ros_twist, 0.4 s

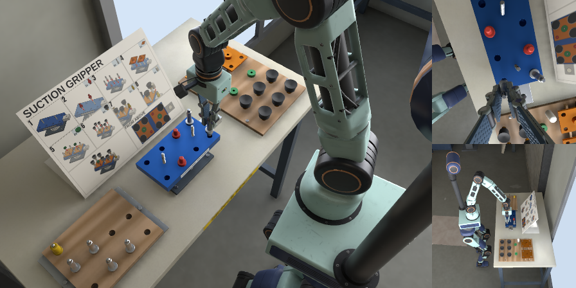R 393 -83 956, 0 1 -100, 99 -15 0, 12. Base. Camera 43 483 1794, 29 -50 -82, -86 -51 0

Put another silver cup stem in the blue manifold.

twist: {linear: {x: -0.001, y: -0.004, z: -0.007}, angular: {x: 0.00, y: 0.00, z: 0.00}}
gripper: {position: 0.000}
cmd_vel: {linear: {x: 0.000, y: 0.000}, angular: {z: 0.000}}
